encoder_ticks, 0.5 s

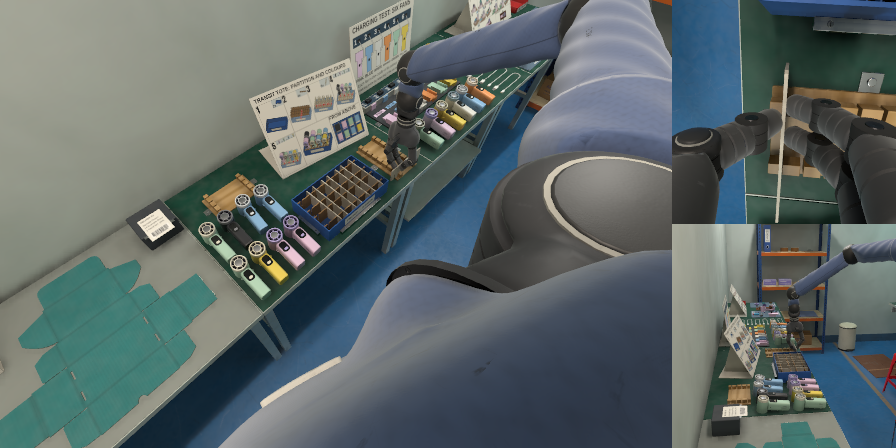R joints 79 73 -114 80 -59 2 93, 599 -768 866, -6 -1 -100, 99 9 -6, 0, tips 0 -12 177, 15 10 179, -15 10 179. Torso joints 917. Base. Camera 110 -57 1720, 43 -35 -83, -64 -77 0
2948,2875,751,2959,1376,2069,3110,0,0,-12,177,15,10,179,-15,10,179,917,0,0,2048

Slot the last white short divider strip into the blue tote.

3003,2908,783,3030,1293,2041,3081,0,0,9,165,15,-6,171,-15,-7,170,917,0,0,2048
